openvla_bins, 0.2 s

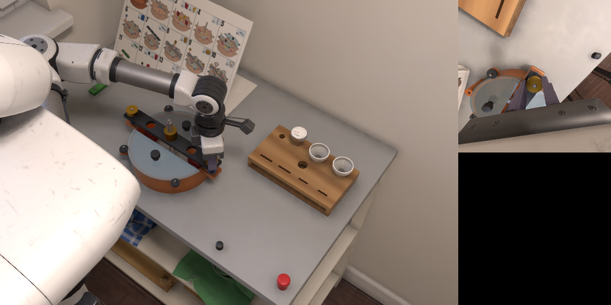R -42 16 1271, 0 61 79, 13 79 -60, 29. Base. Camera 1949, 1 -61 -80

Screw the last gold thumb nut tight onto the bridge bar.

128 128 128 128 129 129 102 128 128 128
